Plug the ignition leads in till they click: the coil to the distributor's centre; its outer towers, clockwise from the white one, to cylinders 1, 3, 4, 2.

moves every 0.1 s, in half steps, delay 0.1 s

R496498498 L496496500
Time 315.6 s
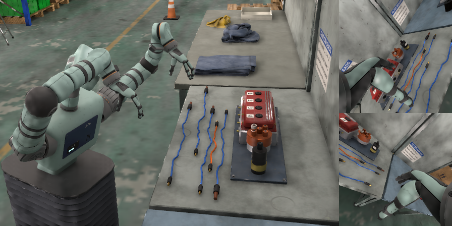C526 R457655570500600500586500449081t513490603i518589604m503590605e399618518 L504656657500600500414500552081t513510603i518411604m503410605e466664717

R496492500 L496492500
R495482502e493484505 L495482502e496486503
R493472501499500497500e487468509 L493470501499500497500e490470506
R492462503e484456510 L490460502e485456508
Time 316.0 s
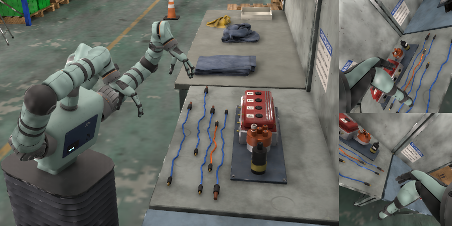C526 R457652571500600500586500448081t513490603i518589604m503590605e398616518 L504653657500600500414500552081t513510603i518411604m503410605e466663717

R492454503e484452510 L490454502e485448508
R496446500e483448512 L496446500e487440504
R499448497e484450510 L498446499e486438506
R499454497e487452509 L498452499e483442507
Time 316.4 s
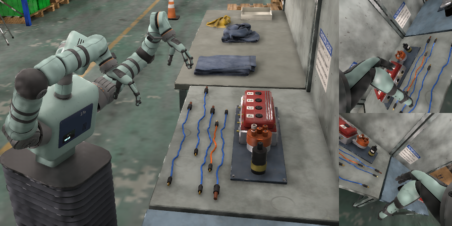C526 R456642571501600499586499448081t513490603i518589604m503590605e394605521 L503643657501600500414501552081t513510603i518411604m503410605e463651719

R498456499e488454510 L496456498e483444507
R496458498e489456508 L496456500e485446508
R496458498e489456508 L496456500e486446506
R496460498e491458509 L498458499e486448506
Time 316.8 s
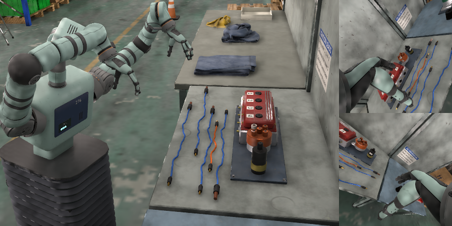C526 R456632571500600500586499448081t513490603i518589604m503590605e390594523 L503633658501600500414501552081t513510603i518411604m503410605e459638720

R498462499e492460507 L498462499e486448506
R498460499e494460508 L496460498e486448506
R498456499e491458509 L496456498e487446504
R496460498e492460507 L496458498e487448504
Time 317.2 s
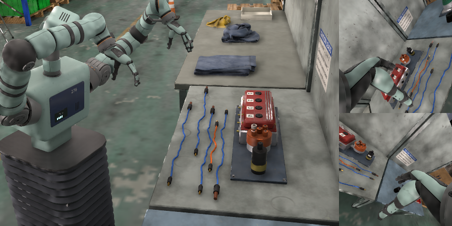C526 R456624571500600500586499448081t513490603i518589604m503590605e388585525 L503625657501600500414501552081t513510603i518411604m503410605e456627722

R496460498e492460507 L498458499e487446504
R498460499e494460508 L498458499e487446504
R498460499e494460508 L498460499e487448503
R499462497e495462506 L498462499e487448503
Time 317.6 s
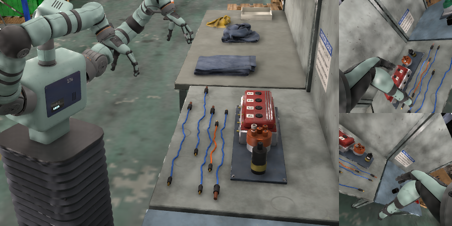C526 R456615571501600500586499449081t513490603i518589604m503590605e386576527 L504616657501600500414501552081t513510603i518411604m503410605e453615722

R499462497e495462506 L496462498e487448503
R497460496e494460508 L497460496500500500500e488446501
R497462496e495460506 L499460497e488446501
R499464497500500500500e496460507 L498462499e488448501
